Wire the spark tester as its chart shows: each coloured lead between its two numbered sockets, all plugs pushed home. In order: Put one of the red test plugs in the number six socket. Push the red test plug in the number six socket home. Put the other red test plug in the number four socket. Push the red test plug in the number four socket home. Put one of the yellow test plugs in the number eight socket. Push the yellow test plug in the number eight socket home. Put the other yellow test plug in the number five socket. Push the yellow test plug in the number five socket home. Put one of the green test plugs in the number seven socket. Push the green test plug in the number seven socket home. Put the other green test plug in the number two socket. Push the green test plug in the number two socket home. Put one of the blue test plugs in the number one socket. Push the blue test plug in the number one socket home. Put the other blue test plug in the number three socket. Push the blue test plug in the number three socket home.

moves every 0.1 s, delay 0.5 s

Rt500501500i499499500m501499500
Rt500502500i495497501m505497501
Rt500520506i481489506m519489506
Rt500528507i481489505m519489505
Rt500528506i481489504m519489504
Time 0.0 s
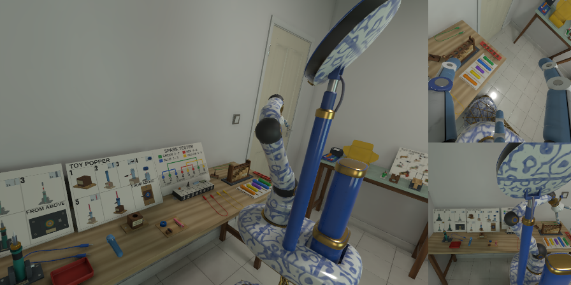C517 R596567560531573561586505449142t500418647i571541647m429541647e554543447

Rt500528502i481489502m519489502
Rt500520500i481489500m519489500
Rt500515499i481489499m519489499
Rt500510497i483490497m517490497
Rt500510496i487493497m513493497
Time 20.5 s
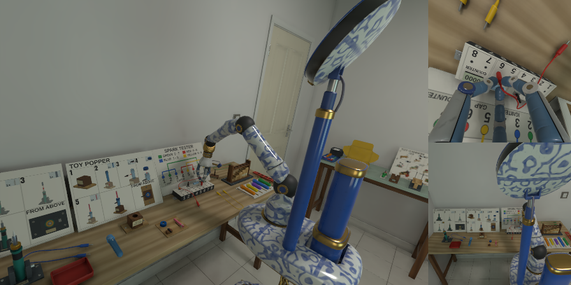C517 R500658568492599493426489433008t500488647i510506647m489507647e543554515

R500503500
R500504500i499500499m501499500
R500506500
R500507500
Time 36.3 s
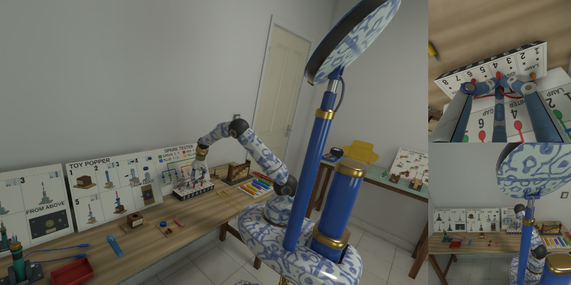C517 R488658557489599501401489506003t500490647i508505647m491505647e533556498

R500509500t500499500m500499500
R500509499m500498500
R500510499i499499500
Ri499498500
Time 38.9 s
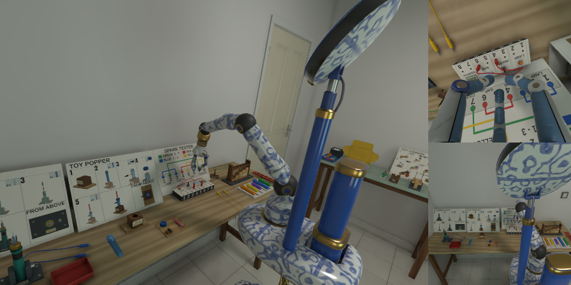C517 R488635557489599501401489506022t500481646i517510646m483510646e540548494

R502499501 B488474495
B484467494
B481461492
B479457491
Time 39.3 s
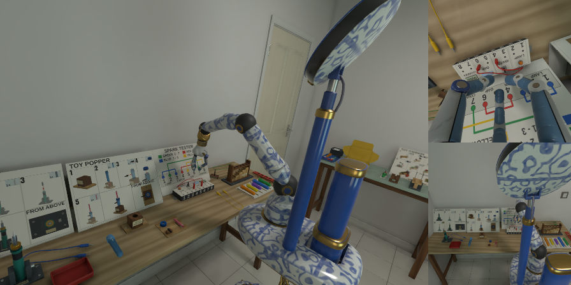C517 R489635557490599501401490506022t500481646i517510646m483510646e540548494

B478454491
B477453491
B478454491
B479458491
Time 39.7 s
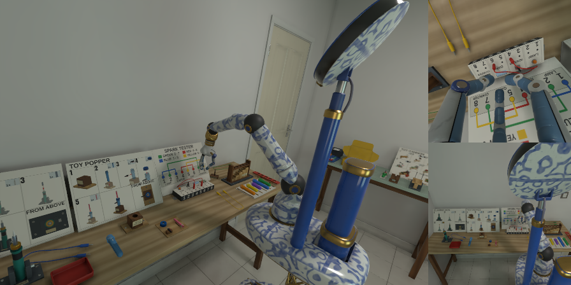C517 R502635564490599501401490508022t500481646i517510646m483510646e551548499

B482463492
B485470494
B490478496
B494487497
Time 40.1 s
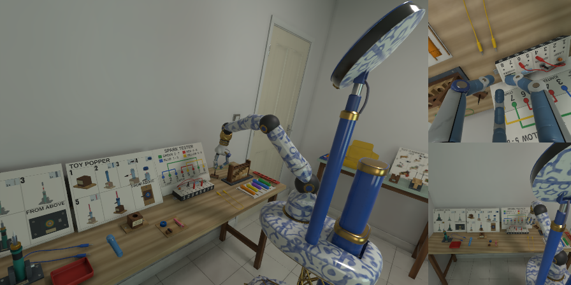C517 R527635576489599501401489511022t500481646i517510646m483510646e576548511

hold
hold
hold
hold
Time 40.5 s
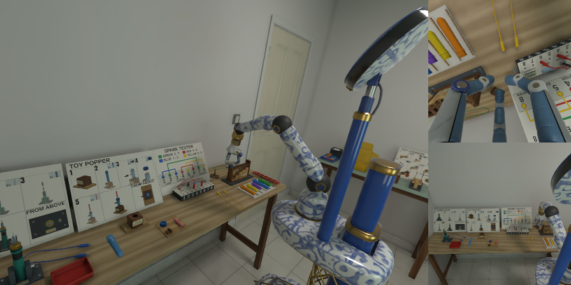C517 R542635582489599501401489512022t500481646i517510646m483510646e588548516

R500501497503494501500
R499504493506488502500
R498506489509481503500
R498507487511476503500
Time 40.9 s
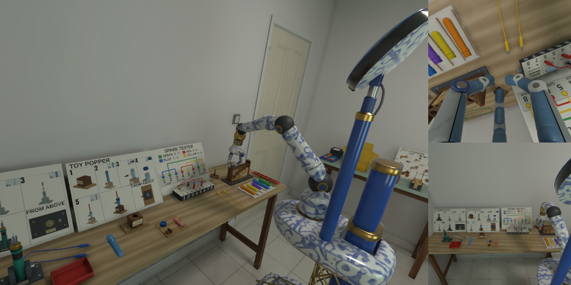C517 R544635583489599501401489513022t500481646i517510646m483510646e592548517

R498508484513474503500
R498508484515474502500
R498508485515474501500
R498508485516474500500
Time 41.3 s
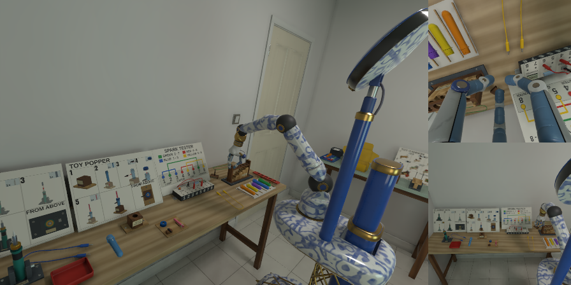C517 R544636582487599506401487501022t500481646i517510646m483510646e593546516

R498509485516474499500
R498509484517475498500
R497509484517475497500
R498509484517476496500
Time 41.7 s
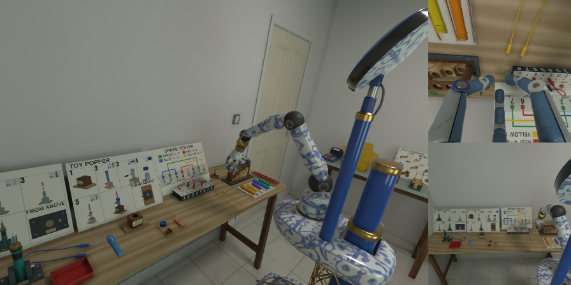C517 R542640575478596520410488457022t500481646i517510646m483510646e601539509

R498509485518476496500
R497509485519477496500
R498509485519477494500
R498509485519478493500
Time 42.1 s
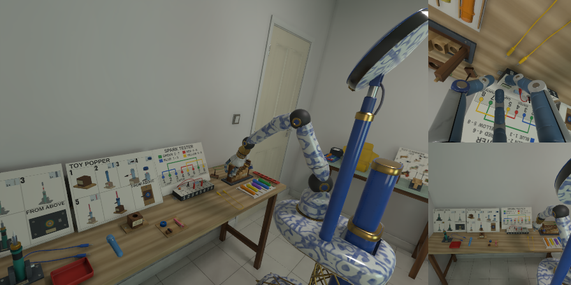C517 R541644569470590532433504426022t500481646i517510646m483509646e605536505

R498509485520479493500
R497510485521480492500e480518457
R497510485521480491500e480523454
R498510486522481491500e481529451
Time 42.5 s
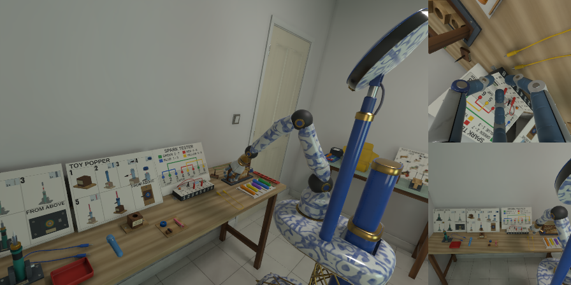C517 R540648563463582544462530412022t500481646i517510646m483510646e603537497

R498510485522482490500e482535446
R498511485523483490500
R496514487523483489500
R495519490522485489500
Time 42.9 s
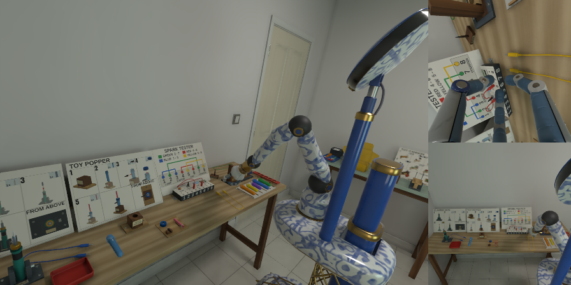C517 R539651558458573553490554417022t500481646i517510646m483510646e597541485

R493523498514490493500
R493524505506496497500
R496517507502499499500
hold
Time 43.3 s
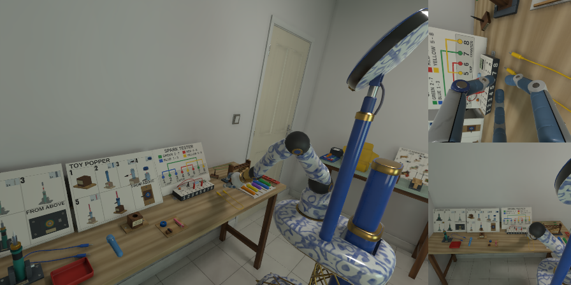C517 R538656552451560564523579443022t500481646i517510646m483510646e588561459

hold
hold
R498504504
R495508508
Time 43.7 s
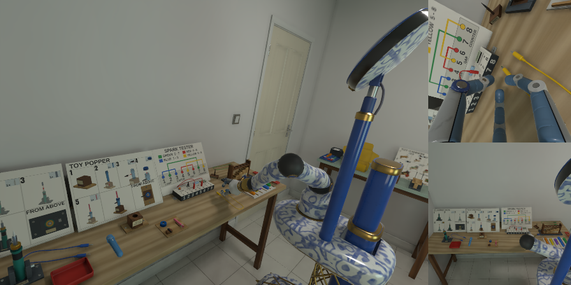C517 R535664552449555567533584456022t500481646i517510646m483510646e583575451

R491513513499499500500
R490517516
R492519514
R494517509
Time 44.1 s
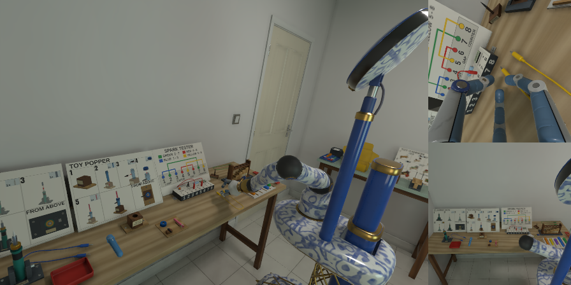C517 R535664552449554567533584457022t500481646i517510646m483510646e582577451

R497513505
R499510503
R500506501i500501501
Rm500503501
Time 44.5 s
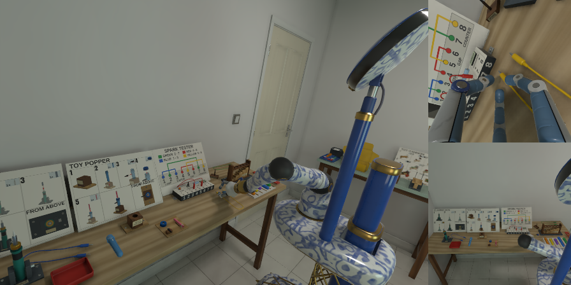C517 R531672558449555566533584457022t500481646i517510646m483510646e575584457

Ri501505502m500505502
Ri501506502m500506502
Ri491499500m509499500
Ri483495491m517495491
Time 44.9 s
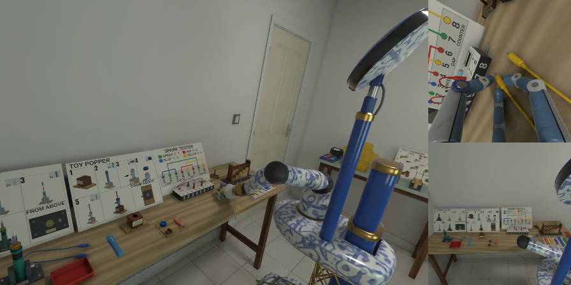C517 R530675560449555566533584457019t500481646i516506645m484506645e573588458

Ri485495491m516496491
Ri489499494m512500493
Ri490501496m510502496
Ri490502496m510503496
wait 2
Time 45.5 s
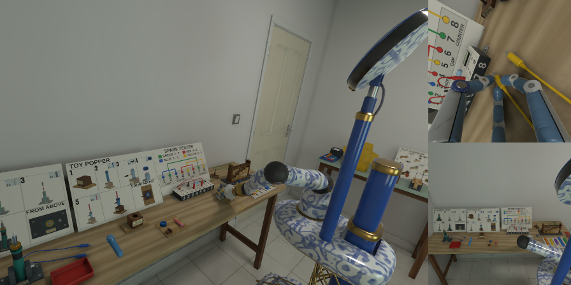C517 R530676560449555566533584456012t500481646i511502644m489502644e573588459

R500501500
hold
hold
R500497500
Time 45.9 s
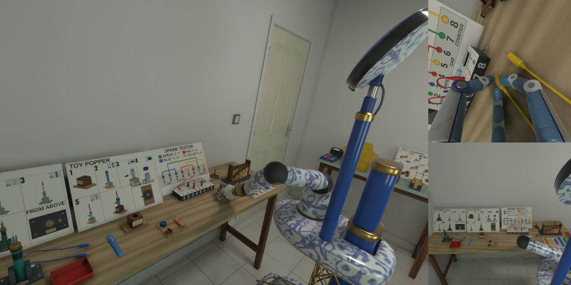C517 R530676560449555566533584456012t500481646i511502643m489502643e573588459

R500494500e501491504
R500491500e502489503
R500490500
R500493500
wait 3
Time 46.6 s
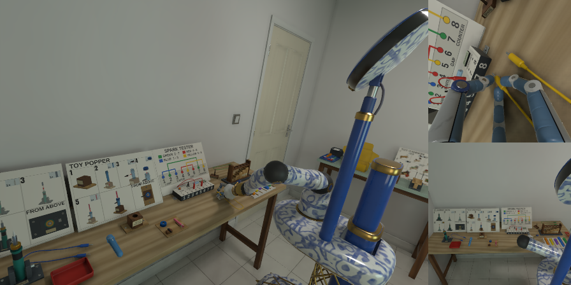C517 R529675560449555566533584456012t500481646i512504644m489504643e573587459

Ri484494490m515493490
hold
hold
Ri485498492m515498492
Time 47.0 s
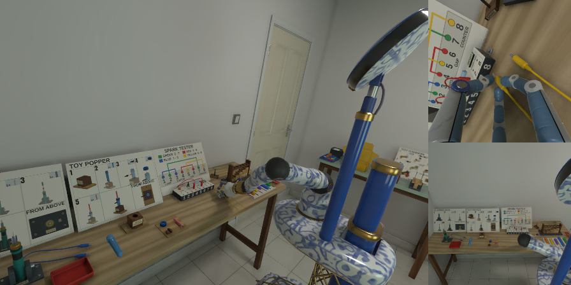C517 R529672560449555566533584456012t500481646i512504644m489505643e574584460

Ri486499493m514499493
Rm514500493
hold
hold
hold
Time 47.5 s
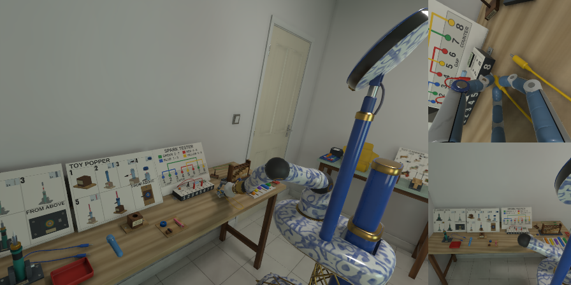C517 R529672560449555566533584456011t500481646i511500642m489501642e574584460

R502486498
R503471496498500499500
R502453496492503494500
R501442497484506488500
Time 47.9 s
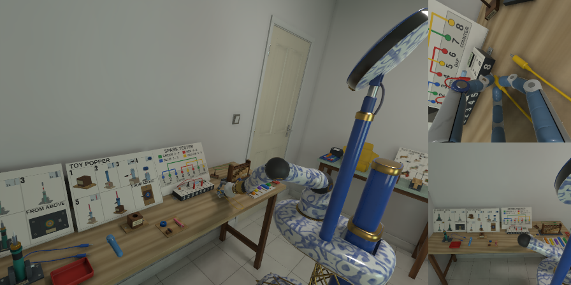C517 R529672560449555566533584456011t500481646i511501642m489501642e574584460

R501435499478508484500
R502433501475508483500e565421585
R502431502474509483500
R501433499473510484500
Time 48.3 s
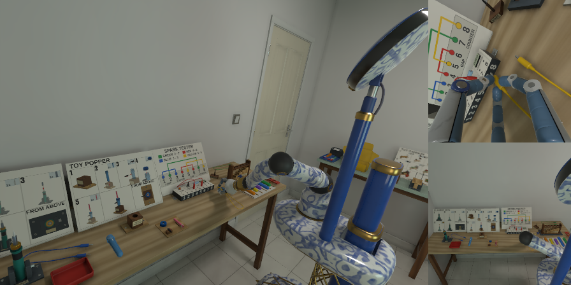C517 R530665559450557565534582454011t500481646i511501642m490501642e577577460

R501437498473514486500
R501444497474518488500
R500450498475521491500
R500454500476523493500
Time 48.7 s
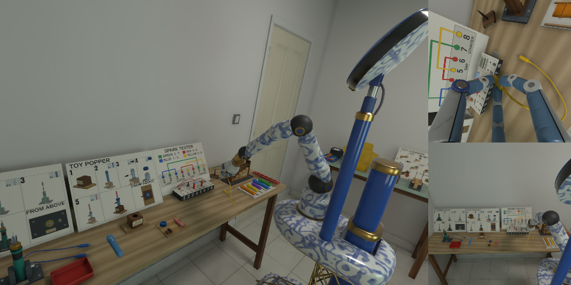C517 R532640558471583548543556429011t500481646i511501642m490501642e598541485

R500455501476524495500
R501456501476524497500e480519531
R502456501476524500500e485517533
R503457500476524501500
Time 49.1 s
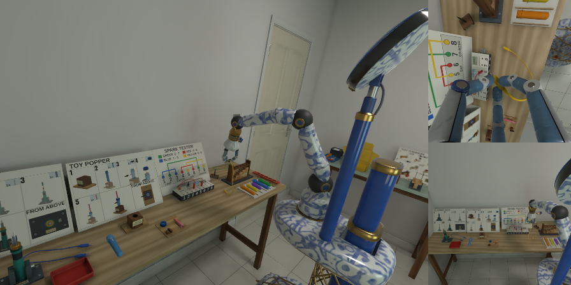C517 R533612556497599514528514405011t500481646i511501642m490501642e603537503

R505461499477525503500
R506467497479526505500
R507477495482528506500
R508487493486529506500
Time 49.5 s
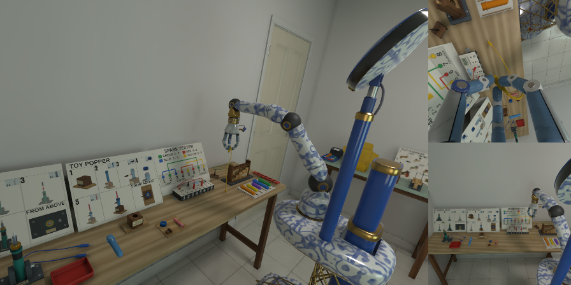C517 R534596555501599486498486401011t500481646i511501642m490501642e597542512

R510494492489530506500
R510497491492531507500
R511499492493532507500
R510500491494530507500
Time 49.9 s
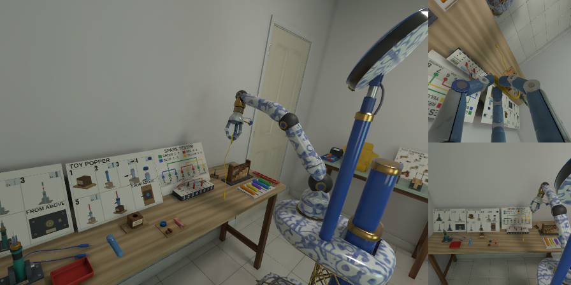C517 R536580553482589458462455419011t500481646i511501642m490501642e601542522

R509500492496525506500
R507500494497518505500
R504499496499510502500
hold
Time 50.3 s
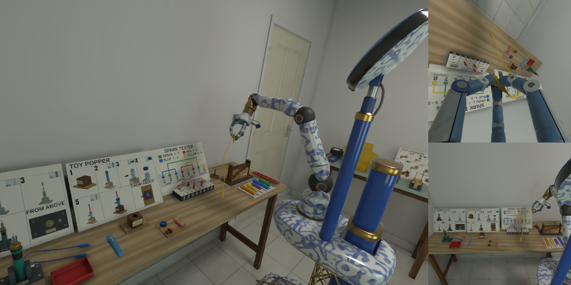C517 R538578550459581459440442445011t500481646i511501642m490501642e613534514

R500500500
hold
hold
hold
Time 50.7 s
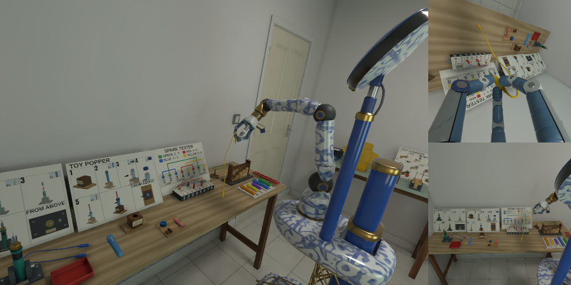C517 R541578547440575470431433471011t500481646i511500642m490501642e631527506

hold
B503504500
B509515500
B518528501
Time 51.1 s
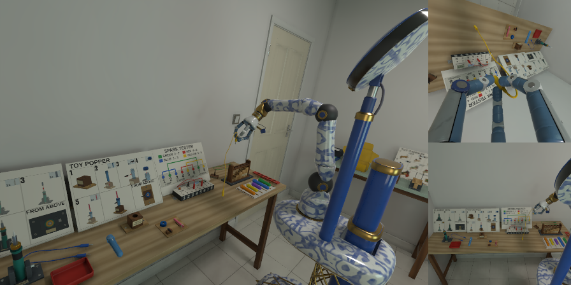C517 R541578547440575471431434471011t500481646i511501642m490501642e633527505

B525539501
B529545501
B531548501
B530547501
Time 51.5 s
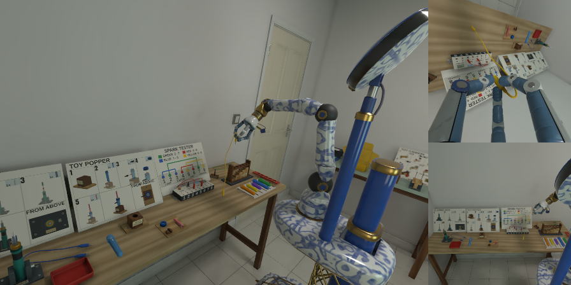C517 R539578547440575471431434471011t500481646i511500642m490501642e630527505

B527542501
B521532501
B513519501
hold
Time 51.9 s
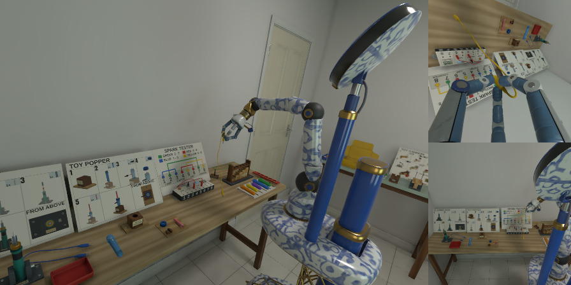C517 R517578542441575471431434471011t500481646i511500642m490501642e610527501

hold
R502499500500500501500
hold
hold
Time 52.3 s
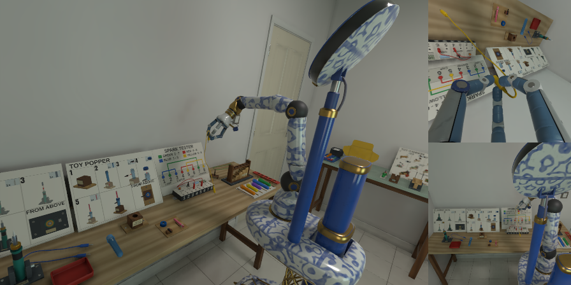C517 R501578539441575471430434471011t500481646i511501642m490501642e595527498

hold
hold
hold
R513500486
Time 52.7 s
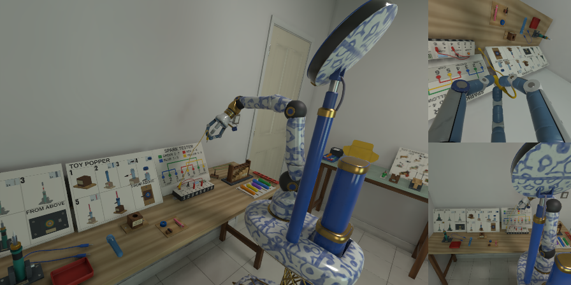C517 R501578538440575471431434471011t500481646i511501642m490501642e594527497

R524500473
R525501474
R516507483
R512525487
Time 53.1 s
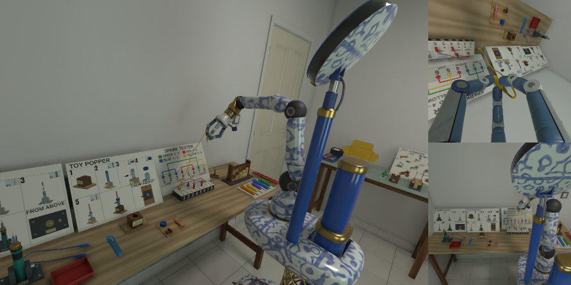C517 R501578539440575471431434471011t500481646i511501642m490501642e594527497

R514541487
R514544503
R511540524
R506534541
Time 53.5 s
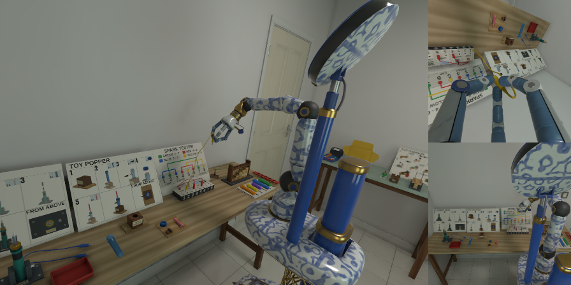C517 R510579529440574471431433471011t500481646i511501642m490501642e608526494

R502528549
R499526553
R498527553
R499531551
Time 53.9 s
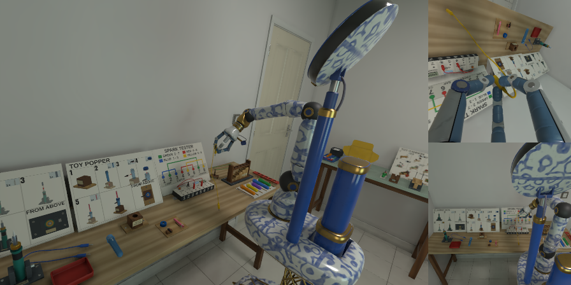C517 R514594529440574471432433471011t500481646i511501642m490501642e610526493

R499536547
R499541542
R499545538e466529536
R499548534e470531535
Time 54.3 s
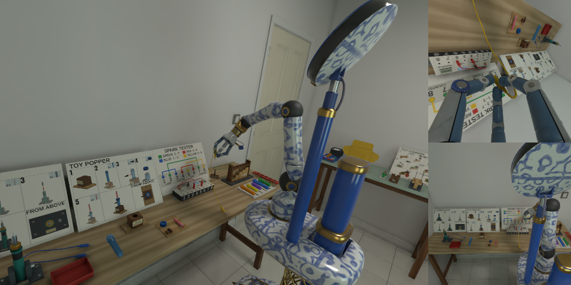C517 R515608552440575470431433471011t500481646i511501642m490501642e585529503

R499552529e475532534
R500555520500501500500e481531530
R500555512e484529525
R500546505
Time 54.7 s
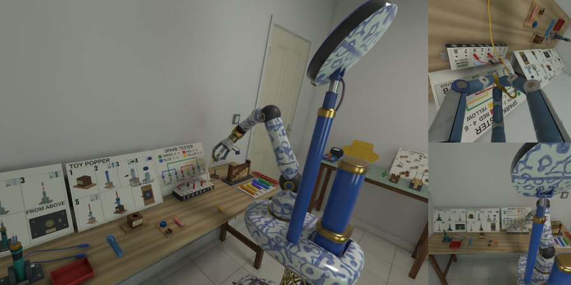C517 R514624570440575470431433471011t500481646i511501642m490501642e568540519

R500534501
R500518499
R500506499
hold
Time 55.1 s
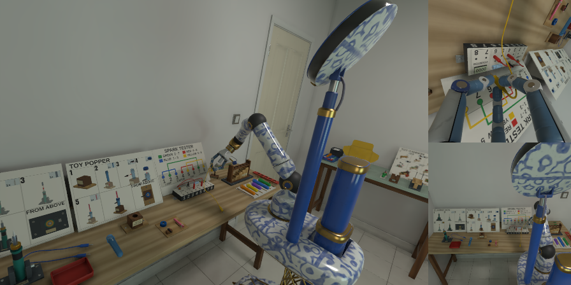C517 R514644579440575470431433471011t500481646i511501642m490501642e561551530

hold
hold
hold
hold
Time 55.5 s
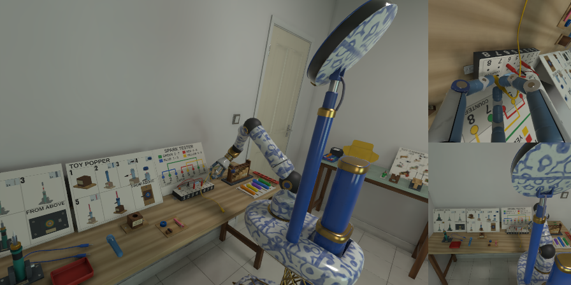C517 R514656580440575471431433471011t500481646i511501642m490501642e557558536

R499499500
hold
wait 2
R502506500
R502511500
